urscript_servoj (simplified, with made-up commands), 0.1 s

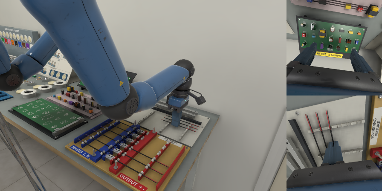R joints 5 21 79 0 -100 -97, 562 -254 826, 0 0 -100, -100 -4 0, 2. L joints 3 9 121 0 -100 -3, 551 239 985, 50 3 -87, -1 100 3, 94. Torso joints 692. Base. Camera -61 -505 1223, 76 51 -40, 58 -82 5
right: servoj([0.0795, 0.3652, 1.3790, 0.0002, -1.7418, -1.6939])
right: rq_move(249)
left: servoj([0.0483, 0.1543, 2.1125, -0.0036, -1.7428, -0.0470])
left: rq_move(0)
set_torso([0.692])
set_base([0.000, 0.000, 0.0000])

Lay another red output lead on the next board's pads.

right: servoj([0.0814, 0.3661, 1.3986, 0.0002, -1.7623, -1.6959])
right: rq_move(254)
set_base([0.000, 0.000, -0.0002])
